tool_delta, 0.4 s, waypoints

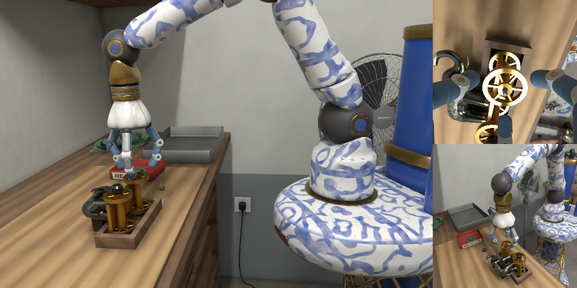R -190 244 685, 1 100 -1, 89 -1 -45, 63, tips 0 -39 146, 34 20 147, -35 20 147. Base. Camera 378, -1 28 96, 100 3 0

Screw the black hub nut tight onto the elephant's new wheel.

R544447475499499517478t500510500i489494499m510494499
